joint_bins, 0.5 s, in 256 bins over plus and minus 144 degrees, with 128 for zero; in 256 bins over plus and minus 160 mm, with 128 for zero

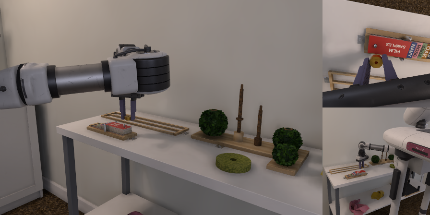R joints 46 94 -85 103 -85 94 -143, 735 51 849, -1 0 -100, -36 93 0, 27. Torso joints 538. Base. Camera 46 -623 1105, 78 59 -23, 61 -80 0

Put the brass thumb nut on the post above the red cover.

129 128 128 130 128 128 124 0 128 128 128 128
